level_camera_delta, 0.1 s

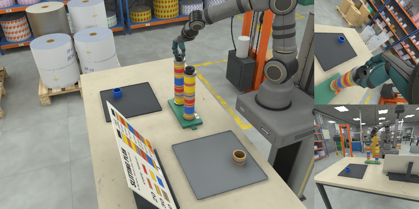R 71 577 1165, 0 100 -2, -53 2 85, 33, tips 12 15 104, 18 61 105, 3 60 106. Base. Camera 1646, -3 59 81, 100 5 0

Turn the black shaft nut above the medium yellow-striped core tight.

R499500501501568500485t503523494i499484496m501490497 B500500500
